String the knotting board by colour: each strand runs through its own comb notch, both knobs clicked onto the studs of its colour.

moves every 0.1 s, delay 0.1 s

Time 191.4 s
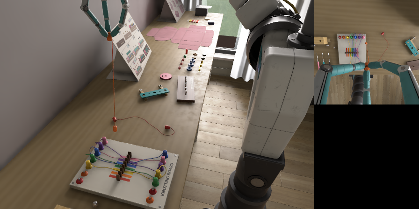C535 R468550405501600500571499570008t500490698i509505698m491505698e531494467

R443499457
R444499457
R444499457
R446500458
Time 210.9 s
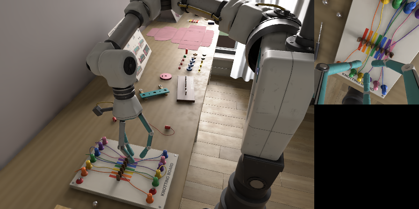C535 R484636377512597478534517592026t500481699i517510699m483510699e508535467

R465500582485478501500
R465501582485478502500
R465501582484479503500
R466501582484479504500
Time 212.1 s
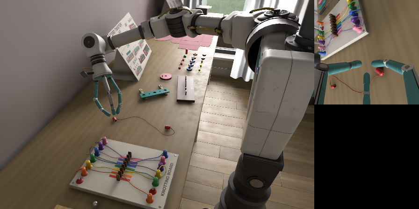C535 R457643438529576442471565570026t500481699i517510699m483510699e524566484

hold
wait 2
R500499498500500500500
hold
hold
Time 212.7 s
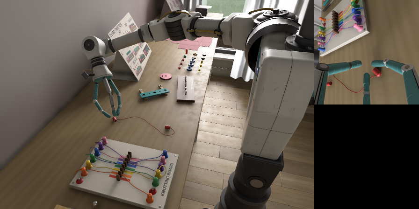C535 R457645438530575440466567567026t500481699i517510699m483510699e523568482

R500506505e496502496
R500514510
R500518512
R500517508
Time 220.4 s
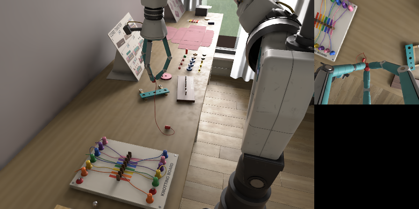C535 R501595431499600500537500593008t500491699i509506699m490506699e559520496

R536436493500522499500e530482498
R525439494500523499500e523481496
R514448496500523499500
R507458497500522499500
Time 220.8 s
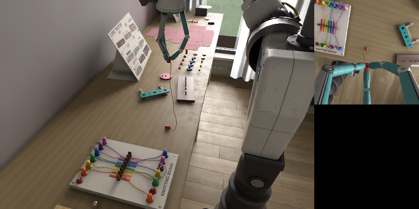C535 R512575429499600500559501581008t500491699i509506699m490506699e569514496

R503473498500515499500
hold
hold
hold
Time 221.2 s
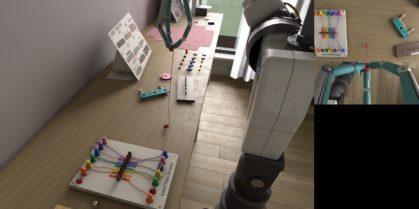C535 R513567429500600500571500571008t500491699i509506699m490506699e570509494

hold
hold
hold
R492488492
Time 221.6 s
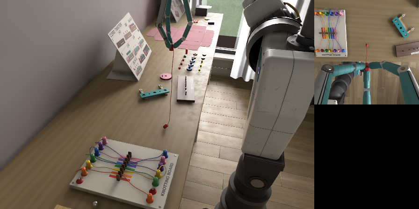C535 R513567429500600500571500570008t500491699i509506699m490506699e570509494

R483478486500501501500
R475469481
R473466479e479476482
R472465479500500501500
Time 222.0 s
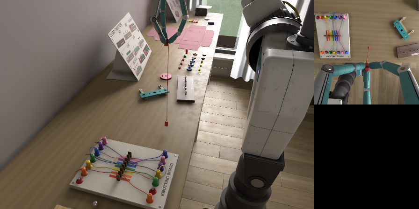C535 R508560425499600500572500570008t500491699i509506699m490506699e566505492

R471466478500500502500
R463475473
R455485468500500502500
R448494463500500502500e457485471
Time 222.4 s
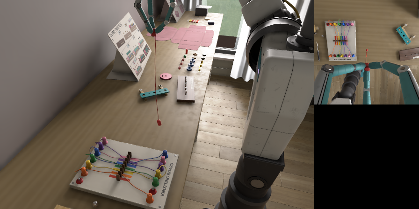C535 R498551418498600500572501570008t500491699i509506699m490506699e558497484

R444498461499500503500e456487468
R444499460e456489466
R444499460499500503500e456492465
R444500460500500503500e456495463
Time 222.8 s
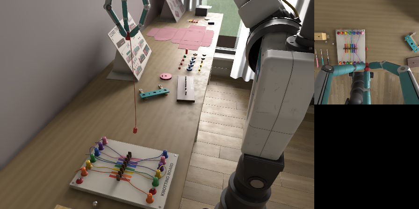C535 R480550406496600499572503570008t500491699i509506699m490506699e543492473

R443500460500500503500e457498462
R444500460500500503500e459500460
R444499460499500504500e460502458
R444499460e461504456
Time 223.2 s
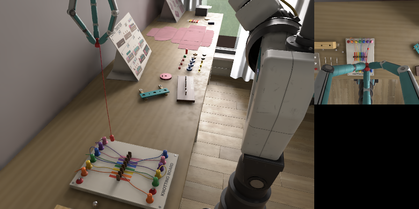C535 R462550393494600499571505570008t500491699i509506699m490506699e528490459

R444499460499500504500
R444499461
R445501461500500503500
R453506466500500503500
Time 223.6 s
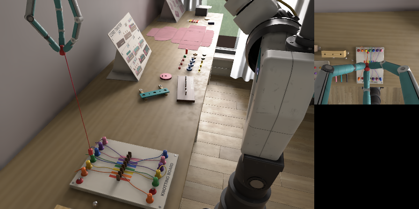C535 R443550381492600498571507570008t500491699i509506699m490506699e516492444

R461513472
R468520477
R472526480500500502500
R472529480500500502500
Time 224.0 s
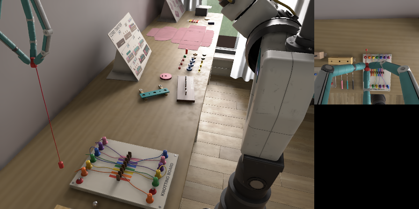C535 R430554372490599498571509570008t500491699i509506699m490506699e507496431

R474530481500500502500
R481530485
R489531491
R490534498
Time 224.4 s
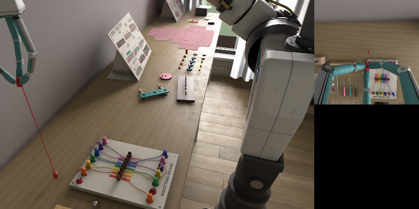C535 R422564367489599498571510570008t500491699i509506699m490506699e501503424

R486539503500500500500
R480546506500500499500
R477553507501500498500e483533491
R480558508501500498500e483535493
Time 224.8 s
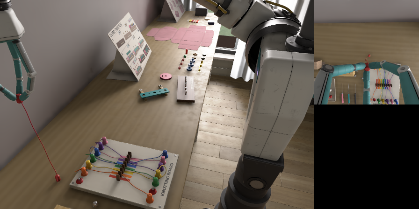C535 R418577368489599498571509570008t500491699i509506699m490506699e497509424

R485561509501500498500e486534497
R493563510
R500563511501500499500
R509563510502500499500
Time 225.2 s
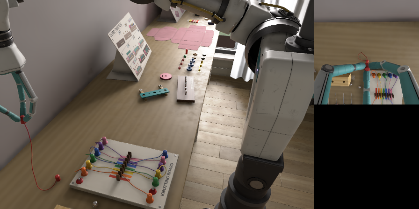C535 R413597371492600499571507570008t500491699i509506699m490506699e493519423

R517561507502500498500
R526558500
R533554494501500498500
R540548486501500498500
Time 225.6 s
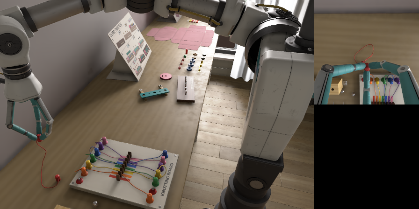C535 R418617374494600501571504570008t500491699i509506699m490506699e492527428

R545543479501500498500
R547540475501500498500
R547538474501500498500
R540536477501500497500e496508492
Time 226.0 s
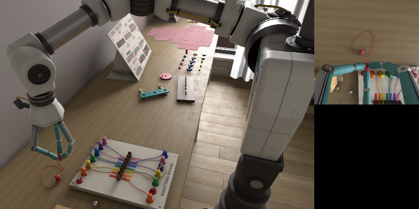C535 R432631368495600502571502570008t500491699i509506699m490506699e491530430

R531532482
R520525488501500497500
R512517493
R506510496
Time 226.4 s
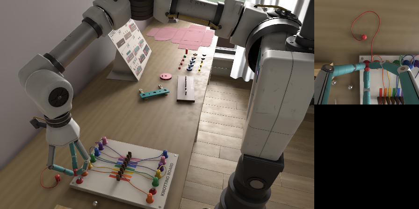C535 R441641363498600503571499570008t500491699i509506699m490506699e490532428

hold
hold
R501499499
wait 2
R501501499t500522491i473483486m527484486
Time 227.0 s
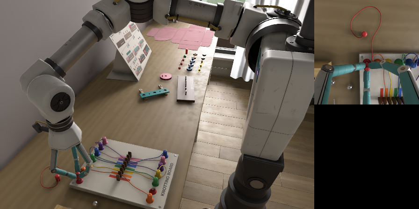C535 R442643362499600503571499570008t500491699i509506699m490506699e490533427

R501502499t500523490i471482485m529483485
R501504499
R501503499t500523490m530483485
R501504499
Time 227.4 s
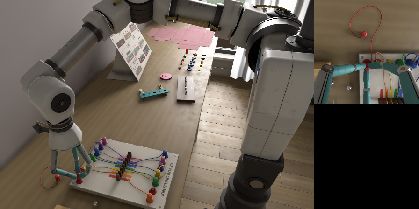C535 R443644362499600503571499570007t500491698i509506699m491506699e490534427

R501505499
R501507499
R501510500
R501511500
